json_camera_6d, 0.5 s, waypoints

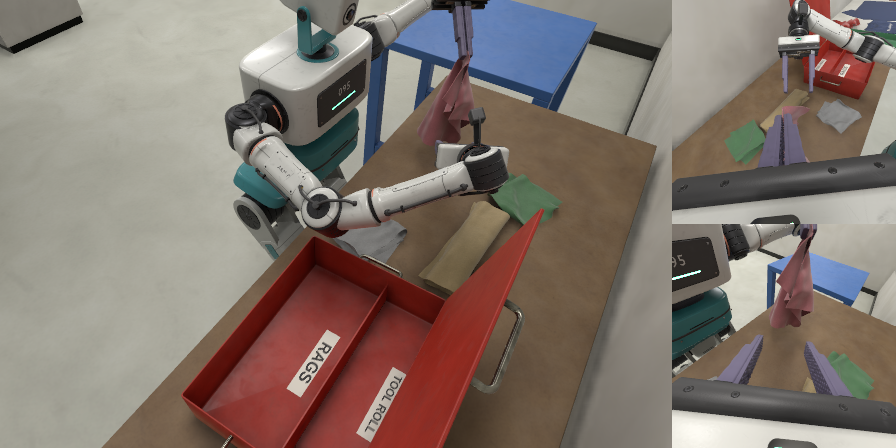R 268 -171 1019, 5 -30 95, 100 6 -4, 68. L 301 -397 1061, 6 99 -9, -99 6 -9, 3. Base. Camera 904, 1 -65 -76
{"right": {"position": [0.268, -0.171, 1.019], "rotation": [0.046, -0.951, -0.306, 0.997, 0.061, -0.037], "gripper": 0.068}, "left": {"position": [0.301, -0.397, 1.061], "rotation": [0.080, -0.095, -0.992, -0.995, 0.056, -0.086], "gripper": 0.003}, "base": [0.000, 0.000, 0.000]}

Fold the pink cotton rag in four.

{"right": {"position": [0.270, -0.172, 1.019], "rotation": [0.056, -0.950, -0.307, 0.996, 0.074, -0.048], "gripper": 0.068}, "left": {"position": [0.301, -0.397, 1.061], "rotation": [0.090, -0.096, -0.991, -0.993, 0.069, -0.097], "gripper": 0.006}, "base": [0.000, 0.000, 0.000]}
